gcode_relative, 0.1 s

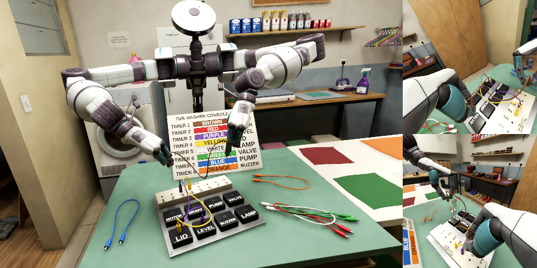R 732 -192 179, -30 40 -87, 81 58 -1, 0, tips 23 43 153, 26 69 155, 8 56 79. L 761 28 216, -5 -26 -97, -98 22 -1, 0, tips 22 -45 153, 25 -72 155, 9 -55 78. Base. Camera 1442 -127 536, -93 8 -35, 11 99 -7

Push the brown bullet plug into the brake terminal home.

T1 G91 G1 X1.9 Y-11.9 Z-19.7 A0.4 B0.3 C-1.8 S0.0
T2 G91 G1 X7.7 Y-14.6 Z0.6 A1.7 B-0.1 C3.1 S0.1
